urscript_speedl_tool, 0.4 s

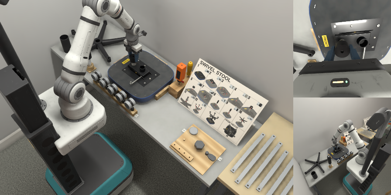R -80 1142 1210, 0 100 -1, 70 0 -71, 45. Base. Camera 1965, 0 79 62, 100 0 0

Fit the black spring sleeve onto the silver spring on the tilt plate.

speedl(in_tool([0.001, 0.000, 0.025, 0.00, 0.00, 0.00]), a=5)
rq_move(174)
set_base([0.000, 0.000, 0.000])
